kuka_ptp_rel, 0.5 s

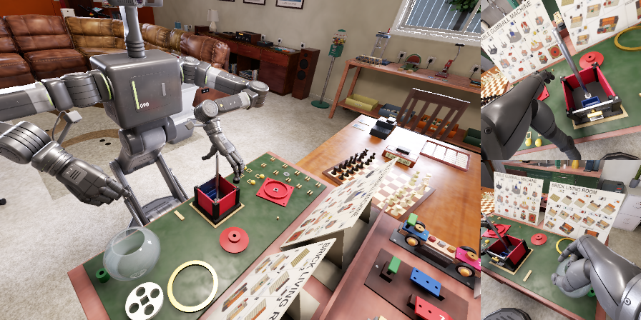R joints 101 89 -97 119 -77 45 -149, 412 -293 240, -4 55 -84, 100 8 1, 14, tips 15 26 124, 15 68 126, 6 43 74, -10 41 66, -21 39 59. L joints 79 32 -88 123 41 -91 103, 426 47 137, 3 -16 -99, -99 -17 0, 96, tips 15 35 108, 21 -128 109, 4 -129 110, -13 -128 107, -30 -122 87. Torso joints 303. Base. Camera 918 -409 680, -53 61 -59, 72 69 7

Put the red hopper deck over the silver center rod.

R: GRIP(14.7)
L: PTP_REL {A1 -1.71, A2 7.15, A3 0.16, A4 -4.52, A5 -1.48, A6 7.55, A7 -5.99}
L: SET_thumb({thumb_x 0.2, thumb_y -4.5, thumb_z 2.2})
L: SET_index({index_x -0.2, index_y 9.3, index_z 6.1})
L: SET_middle({middle_x 0.2, middle_y 6.4, middle_z 3.8})
L: SET_ring({ring_x 0.0, ring_y 7.2, ring_z 4.3})
L: SET_little({little_x -0.5, little_y 3.4, little_z 3.3})
